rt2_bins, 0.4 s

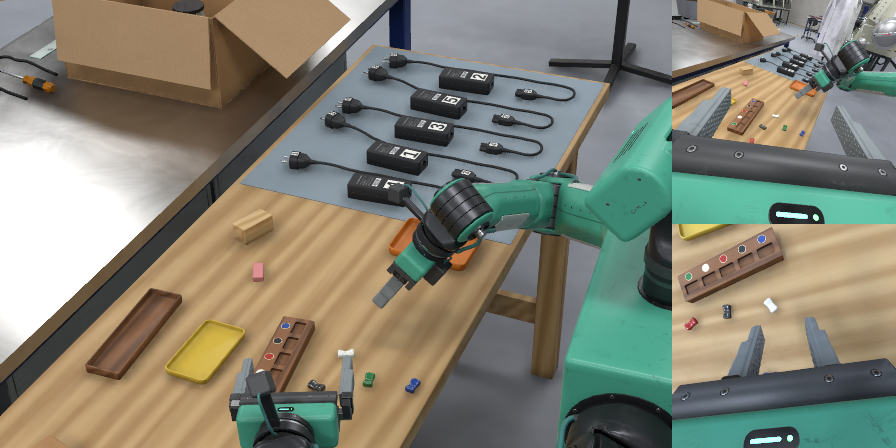R 483 -221 128, 54 0 -84, -13 -99 -9, 45. L 462 173 303, 30 -95 -8, -95 -30 5, 110. Camera 15 1096 1207, 32 -76 -56, -93 -36 -4

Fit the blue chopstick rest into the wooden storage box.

0 97 168 87 118 152 126 151 128 128 128 128 128 128 0
